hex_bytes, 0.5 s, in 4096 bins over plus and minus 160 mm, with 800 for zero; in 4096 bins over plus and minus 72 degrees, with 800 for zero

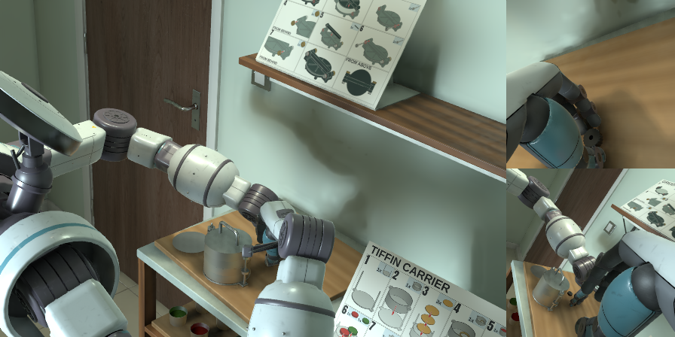R 89 852 1270, -6 91 42, -12 -42 90, 33, tips 22 31 153, 34 84 154, 9 85 154. L 136 1184 1732, 0 100 0, -35 0 -94, 28, tips 22 -34 153, 34 -82 155, 9 -82 154. Base. Camera 2075, 3 47 88, 100 -7 0

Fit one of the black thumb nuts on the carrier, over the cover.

800800800800800800B8D800800800800800800800800800800801815800800800F4F8057B27E97F38317F08008237F5800800800
